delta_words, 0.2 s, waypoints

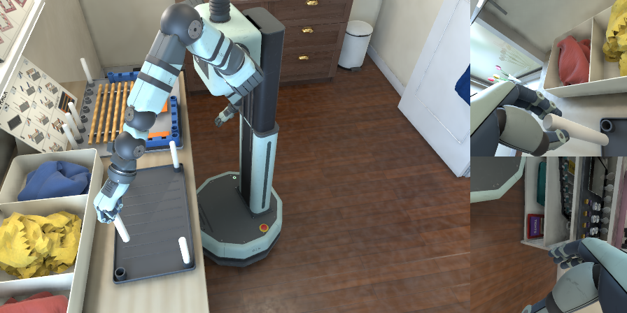R -59 1296 1454, -8 84 54, -82 25 -51, 81, tips 13 -10 103, 18 89 104, 3 90 105, -11 90 102. L -313 755 494, -1 100 -1, 59 1 81, 14, tips 13 -24 104, 20 -51 106, 6 -50 105, -9 -36 47. Base. Camera 1854, 0 74 67, 100 0 0

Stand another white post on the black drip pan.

R right 0 tipaway 0 L left 14 down 42 near 21 ccw 1 tipleft 1 close 13t501492498i499505498m500503499r500500500 B500500500
